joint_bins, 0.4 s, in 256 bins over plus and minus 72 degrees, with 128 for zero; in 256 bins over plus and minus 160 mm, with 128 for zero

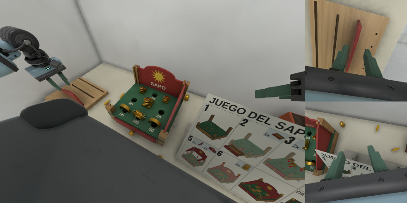R joints 111 42 -51 128 -102 101 53, 465 -145 326, 52 24 -82, 43 -90 0, 49. L joints 124 107 -91 107 -90 97 -93, 300 608 159, 0 0 -100, -100 6 0, 34. Torso joints 409. Base. Camera 179 36 508, 55 29 -78, 47 -88 0

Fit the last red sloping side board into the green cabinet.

128 128 128 128 128 128 128 114 127 129 127 128 128 126 127 78 128 128 128 128
